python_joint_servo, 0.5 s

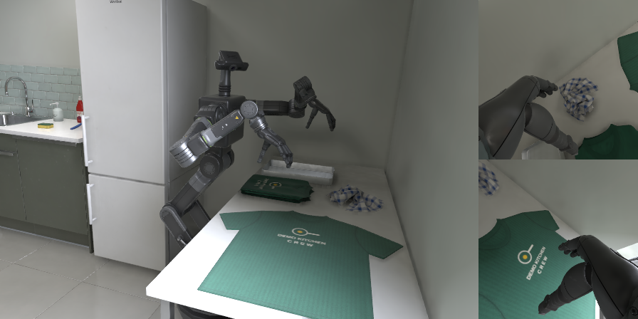R joints 5 71 28 116 72 -91 16, 383 -458 1094, 0 0 -100, 100 0 0, 96, tips 15 -12 123, 21 106 124, 4 106 125, -13 107 122, -28 104 102. L joints 92 10 -62 91 53 -108 66, 504 -13 1172, 0 0 -100, -100 0 0, 96, tips 15 12 123, 21 -106 124, 4 -106 125, -13 -107 122, -28 -104 102. Torso joints 330. Base. Camera 647 -1728 1450, -29 92 -26, 95 32 4
right.servo_j([0.091, 1.231, 0.481, 2.017, 1.264, -1.587, 0.271])
right.gripper.move(0.096)
right.move_thumb(0.015, -0.012, 0.123)
right.move_index(0.021, 0.106, 0.124)
right.move_middle(0.004, 0.106, 0.125)
right.move_ring(-0.013, 0.107, 0.122)
right.move_little(-0.028, 0.104, 0.102)
left.servo_j([1.603, 0.177, -1.080, 1.591, 0.927, -1.879, 1.155])
left.gripper.move(0.096)
left.move_thumb(0.015, 0.012, 0.123)
left.move_index(0.021, -0.106, 0.124)
left.move_middle(0.004, -0.106, 0.125)
left.move_ring(-0.013, -0.107, 0.122)
left.move_little(-0.028, -0.104, 0.102)
torso.move(0.330)
base.move(0.000, 0.000, 0.000)

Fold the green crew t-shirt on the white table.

right.servo_j([0.092, 1.232, 0.480, 2.018, 1.265, -1.587, 0.273])
left.servo_j([1.603, 0.178, -1.079, 1.592, 0.928, -1.879, 1.155])
base.move(0.000, -0.136, 0.001)
